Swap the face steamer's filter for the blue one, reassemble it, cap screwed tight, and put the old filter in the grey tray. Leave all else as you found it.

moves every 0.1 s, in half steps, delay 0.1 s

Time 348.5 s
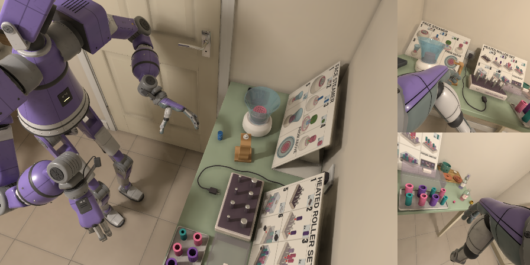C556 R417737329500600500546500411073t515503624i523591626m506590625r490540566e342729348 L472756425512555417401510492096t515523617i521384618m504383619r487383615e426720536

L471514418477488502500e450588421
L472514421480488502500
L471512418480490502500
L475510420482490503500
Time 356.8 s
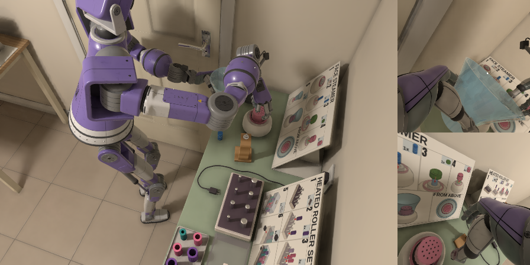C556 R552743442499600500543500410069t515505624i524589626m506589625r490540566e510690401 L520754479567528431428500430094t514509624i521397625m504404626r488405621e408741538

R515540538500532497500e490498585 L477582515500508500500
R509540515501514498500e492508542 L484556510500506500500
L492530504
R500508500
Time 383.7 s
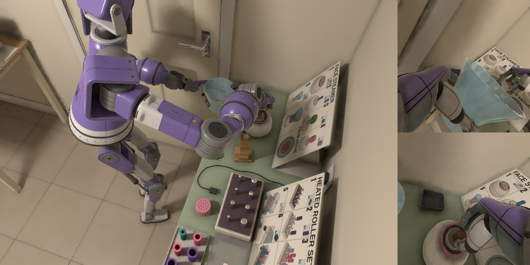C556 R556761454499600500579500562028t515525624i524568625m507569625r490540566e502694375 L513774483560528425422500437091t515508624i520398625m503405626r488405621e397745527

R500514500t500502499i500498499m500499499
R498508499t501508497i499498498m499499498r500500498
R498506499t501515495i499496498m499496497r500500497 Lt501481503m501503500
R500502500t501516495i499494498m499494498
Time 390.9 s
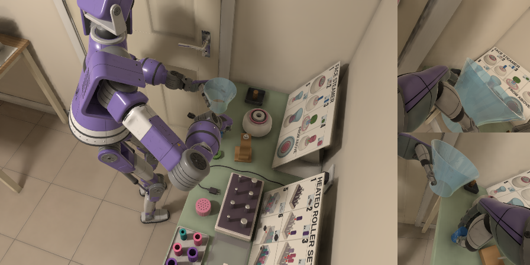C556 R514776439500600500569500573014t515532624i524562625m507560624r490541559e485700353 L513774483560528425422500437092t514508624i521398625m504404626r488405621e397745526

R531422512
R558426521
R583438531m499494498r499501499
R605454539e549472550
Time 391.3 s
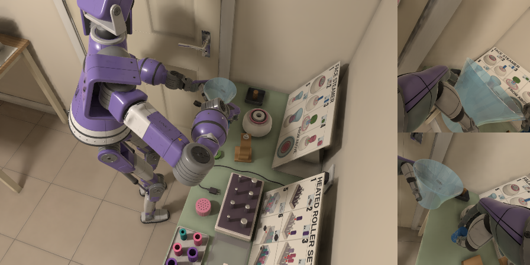C556 R521763441501600500569499573014t515532624i524562625m507560624r490542557e489692353 L513774483561528425422500437092t514508624i521398625m504404626r488405621e397745527

R618468544e554476564
R621478544e552482573
R613484542
R583496531
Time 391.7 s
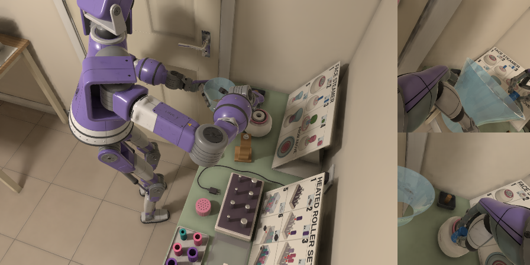C556 R547755450500600500569500573014t514532624i524562625m506560625r489543556e499687365 L513774483561528425422500437092t514508624i521398625m504404626r488405621e397745526

R550512517
R521514506
hold
hold
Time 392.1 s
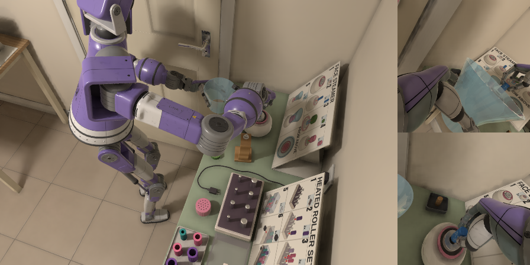C556 R556756454500600500569500573014t514532624i524562625m506560625r489543556e503688374 L513774483560528425422500437092t514508624i521398625m504404626r488405621e397745526

R500502500
hold
R501502498
R500504497503500500500
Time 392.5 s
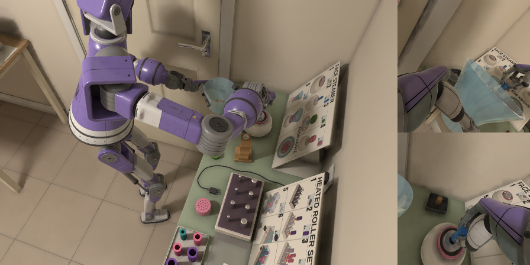C556 R556757454500600500569500573014t514532624i524562625m506560625r489543556e503688374 L513774483560528425422500437092t514508624i521398625m504404626r488405621e397745526

R501508496504500498500
R501514496
R500520497501500498500
R500524500
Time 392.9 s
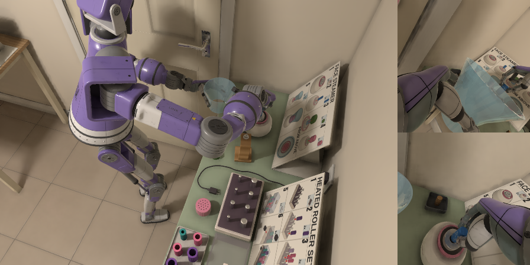C556 R556759453501600502569498573014t514532624i524562625m506560625r489543556e503689373 L513774483560528425422500437092t514508624i521398625m504404626r488405621e397745526

R500526500
R500524500
R500520500
hold
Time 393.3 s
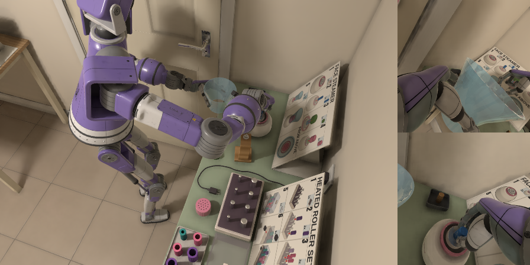C556 R556763453501600502569498573014t514532624i524562625m506560625r489543556e503692374 L513774483560528425422500437092t515508624i521398625m504404626r488405621e397745526

R500504500
R500502500
hold
Rt501511497i499494498m500497499
Rt500504499i500498499m500499499
Rt500499500i500501500m500501500
Rt500499500i500501500m500501500
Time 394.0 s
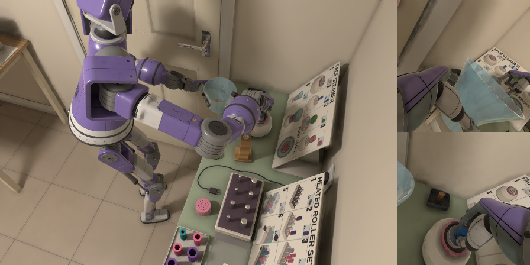C556 R556764453501600502569497573015t514531624i524562625m506560625r489543556e502692374 L513774483560528425422500437092t515508624i521398625m504404626r488405621e397745526

Rt500498500i500502500m500502500
Rt500498500i500502500m500503500
Rt500495500i500506500m500507500r500499501
Rt501495500r500499505
hold
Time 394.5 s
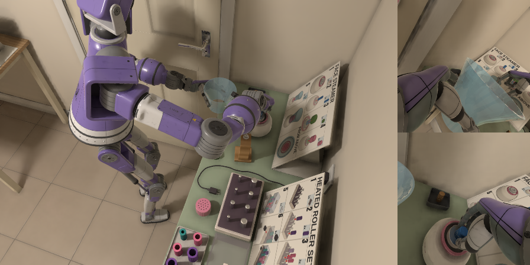C556 R556765453501600502569498573022t514528624i524565625m506564625r489542557e503692374 L513774483560528425422500437092t515508624i521398625m504404626r488405621e397745526

Ri499501500r501499506
Rr501499505
hold
R500498500m500501500r500500502
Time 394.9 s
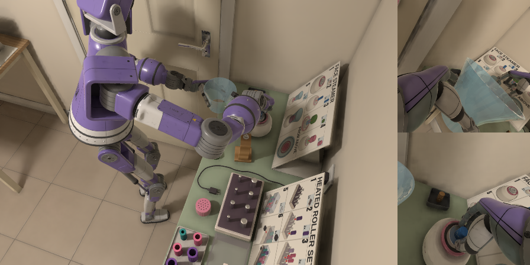C556 R556765453501600502569498573029t515524624i524569625m506568625r490540564e503692374 L513774483560528425422500437092t515508624i521398625m504404626r488405621e397745526

hold
Rr500500501
R500498500
R500490500
R500464500
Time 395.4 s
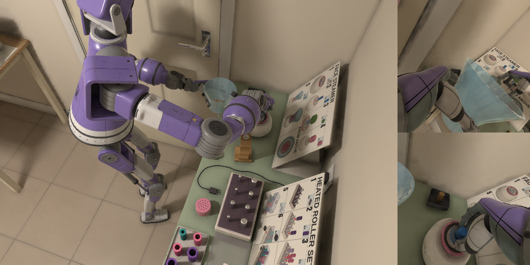C556 R556764453501600502569497573030t515524624i523569625m506569625r490540566e503692374 L513774483560528425422500437092t515508624i521398625m504404626r488405621e397745526

R497438497t500496500i500504500m500504500e503464484 Lt501481503i499509502m501504500
R488420490t500490500i500510500m500509500e497454472
R471418479500502500500t500488500i500512500m500512500
R443432456499506502500
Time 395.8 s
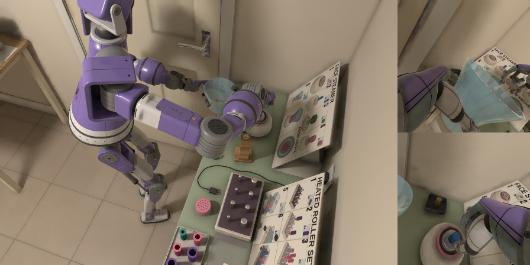C556 R555754453502600502569497573038t515521624i523573625m506573625r490540566e502686371 L513774483560528425422500437092t514508624i520398625m504404626r488405621e397745526

R413454432499508502500
R393480419499510502500
R386496413499510502500
R381512412497510503500
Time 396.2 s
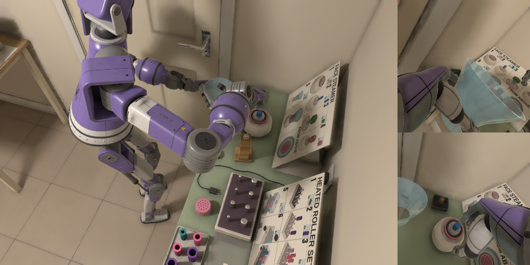C556 R540743441502600502572497569055t515512624i523582625m506582625r490540566e493682355 L513774483560528425422500437092t514509624i520398625m504405626r488405621e397745526

R384526411497510503500
R401552425499508504500
R418578439499508504500
R443600459e470514483 Lt502479504i500508502
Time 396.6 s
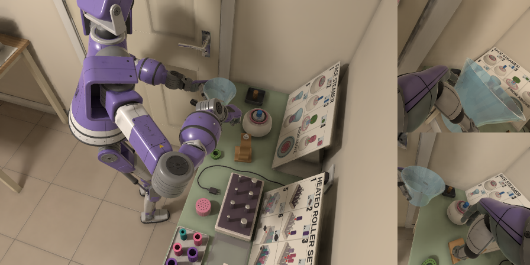C556 R517748424501600501577498564055t515512624i523582625m506582625r490540566e474681338 L513774483560528425422500437092t514509624i520398625m504405626r488405621e397745526

R466606475499502502500e497524503
R483594489
R491576495
R498544499 Lt502480503m500503500
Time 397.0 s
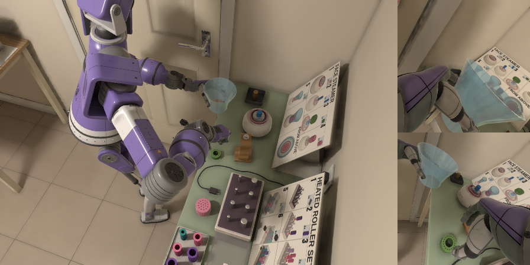C556 R509768417500600500579500562055t515512624i523582625m506582625r490540566e471686337 L513774483561528425422500437093t514509624i521398625m504405626r488405621e397745527

hold
hold
hold
R502516501
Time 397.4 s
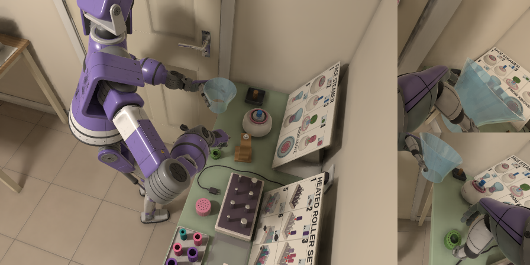C556 R508774417500600500579500562055t515512624i523582625m506582625r490540566e472688339 L513774483560528425422500437092t514508624i521398625m504405626r488405621e397745526

R503532500
R503542500
R502540501t500504500i500497500m500498500
R499536502t500509500i500492500m500492500
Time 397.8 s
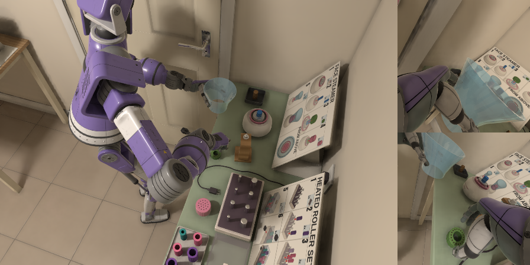C556 R509780417500600500579500562055t515512624i523582625m506582625r490540566e473691340 L513774483560528425422500437092t514508624i521398625m504405626r488405621e397745526

R498530499t500512500i500488500m500489500
R500520500t500506500i500493500m500492500 Lt503480504
R500514500t500504500i500499500m500499500r500500499
R500508500t501509498i500498499m500499499r500500497
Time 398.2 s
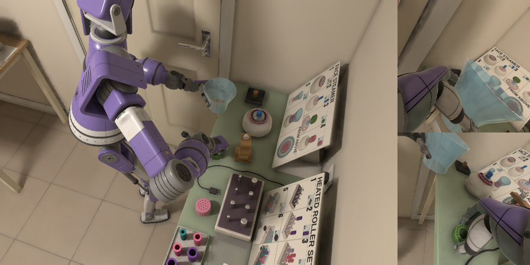C556 R509785418500600500579500562037t515520624i524572625m506573625r490540566e474695342 L513774483560528425422500437092t515509624i520398625m504405626r488405621e397745526

Rt501516497i499495499m500495499
R500502500t501514497i499494498m500494498r500500497
Rt501514497i499491498m500491498r500500497 Lt501480503
Rt501514497
Rr500500497
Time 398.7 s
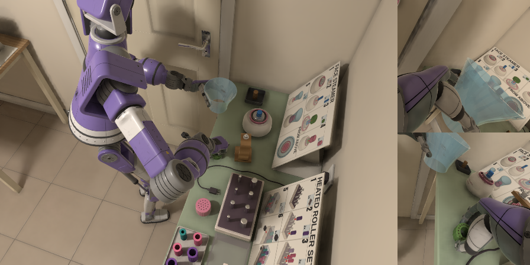C556 R509786417500600500579500562034t515524624i523572625m506574625r490540562e474695342 L513774483560528425422500437092t515508624i520398625m504404626r488405621e397745526

R500496500i499492499r500500497
R500470500
R500440500r500501497
R500416500
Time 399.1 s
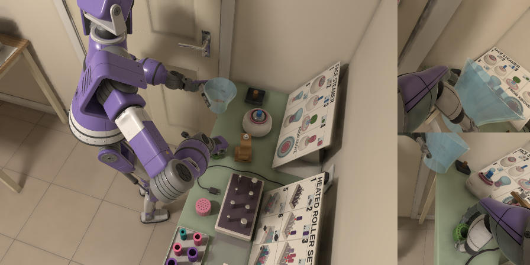C556 R509785417500600500579500562034t515523624i524571625m506573625r490541559e474694341 L513774483560528425422500437092t515508624i520398625m504404626r488405621e397745526

R502408501
R506404505t500515497r499501499e487454484
R512404510
R525408517
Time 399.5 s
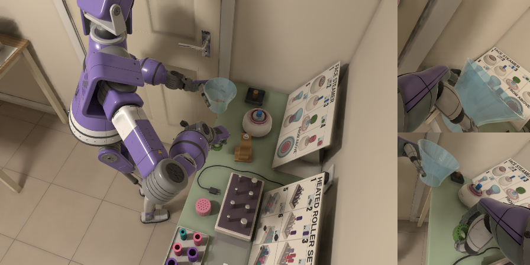C556 R509766418500600500579500562034t515523624i524571625m506573625r490542556e470685337 L513774483560528425422500437092t515508624i520398625m504404626r488405621e397745526

R537414527
R560424546
R582434564
R599456578e593496570
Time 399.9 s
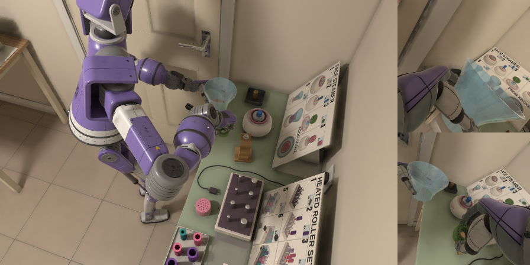C556 R515750422500600500579500562034t515523624i524571625m506573625r489542556e474681339 L513774483561528425422500437092t515508624i520398625m504404626r488405621e396745526

R612474588e599496585
R615490590e593502595
R612498588e579506600 Lt500481503i501508502
R596516575e561512590
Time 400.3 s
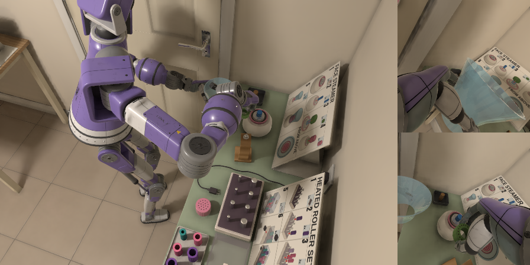C556 R535742438499600500579501562034t515523624i524571625m506573625r489542556e493680355 L513774483561528425422500437091t515508624i520398625m504404626r488405621e397745527

R573534556
R545550534
R526554519 L500498500
R512554507 Lt503481503i499508502
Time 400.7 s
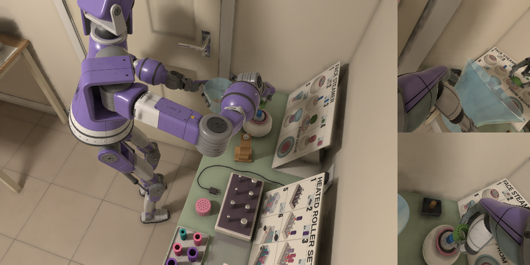C556 R554747453499600500579501562034t515523624i524571625m506573625r489542556e503684371 L513774483561528425422500437092t513508624i522398625m504404626r488405621e397745527

R506552502
R503532500
hold
R498502499
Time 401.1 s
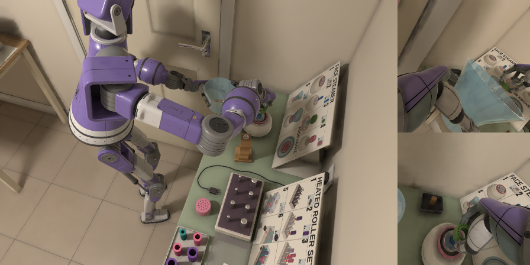C556 R556757454499600500579500562034t515523624i524571625m506573625r489542556e504689374 L513774483560528425422500437092t514508624i521398625m504404626r488405621e397745527

hold
hold
R497502500t502516497r500501500
R494504501
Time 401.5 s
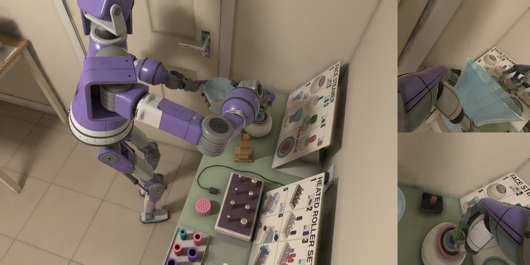C556 R556757454500600500579500562034t515523624i524571625m506573625r489542556e503689374 L513774483560528425422500437092t514508624i521398625m504404626r488405621e397745527

R496504502
R500506500
R500514500
R500522500
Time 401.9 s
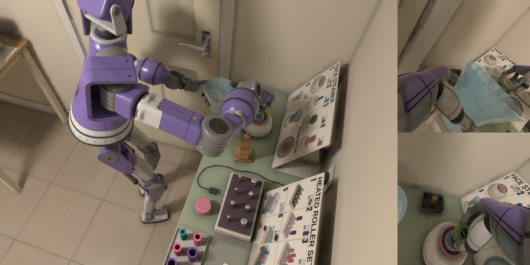C556 R555758454500600500579500562034t515523624i524571625m506573625r489543556e503689374 L513774483560528425422500437092t514508624i521398625m504404626r488405621e397745527

R500524500 Lt503481503
R499524502
R499524502
R500522500e501504506
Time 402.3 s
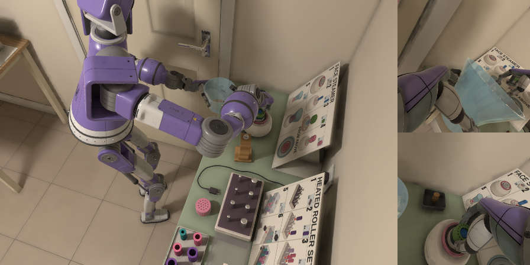C556 R555763454500600500579500562034t515523624i524571625m506573625r489543556e503692375 L513774483560528425422500437092t515508624i521398625m504404626r488405621e397745527

hold
R500504500
hold
hold
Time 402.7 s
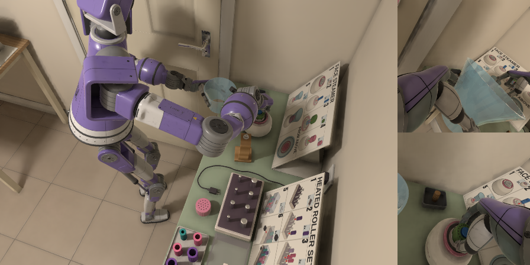C556 R555765454500600500579500562034t515523624i523571625m506573625r489543556e503692376 L513774483560528425422500437091t515508624i521398625m504404626r488405621e397745527

Rt501512497i499495499m500494498
Rt500504500i500498500m500498500
Rt500499500i500501500m500501500
Rt500499500i500501500m500501500
Rt500498500i500502500m500502500
Rt500498500i500502500m500502500
Rt500493500i500506500m500506500r500499502
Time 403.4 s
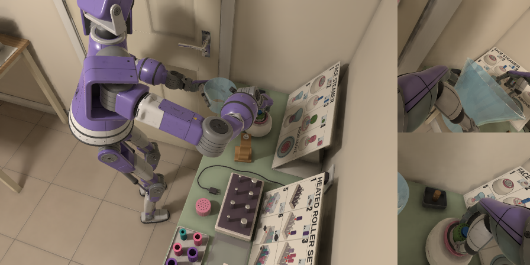C556 R555765454500600500579500562039t515521625i524573625m506575625r489543556e503693376 L513774483560528425422500437091t515508624i521398625m504404626r488405621e397745527

Rr500499505
Rm500502500r501497507
Rr501498507
Lt501481503
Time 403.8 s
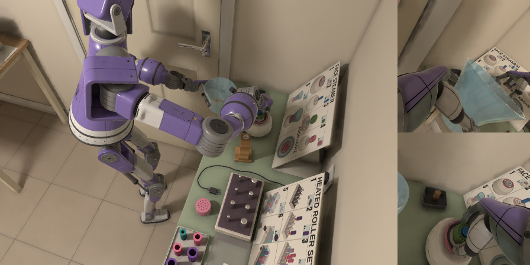C556 R555765454500600500579500562050t515515625i524579625m506580625r490542560e503693376 L513774483560528425422500437091t515508624i521398625m504404626r488405621e397745527

R500498500r500500503
hold
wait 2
R500496500
R500490500
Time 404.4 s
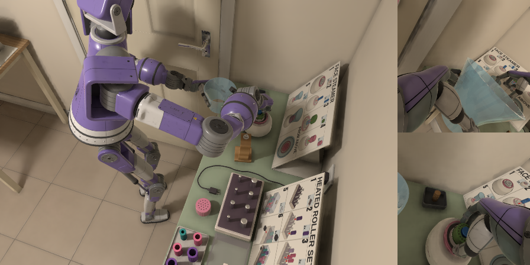C556 R555765454500600500579500562050t515514625i524579625m506579625r490540566e503693376 L513774483560528425422500437091t515508624i521398625m504404626r488405621e397745527

R500464500
R498438496
R491410485500502500500
R480402468t500497500i500503500m500503500
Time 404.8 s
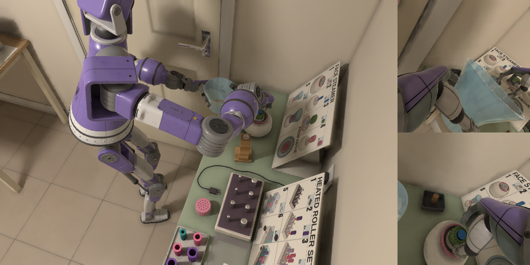C556 R555758454500600500579500562050t515514625i524579625m506579625r490540566e503689374 L513774483560528425422500437091t515508624i521398625m504404626r488405621e397745527

R462412439500502500500t500492500i500509500m500509500e468450428
R445434412500504500500t500492500i500509500
R432466391t500494500
R425486383500506503500
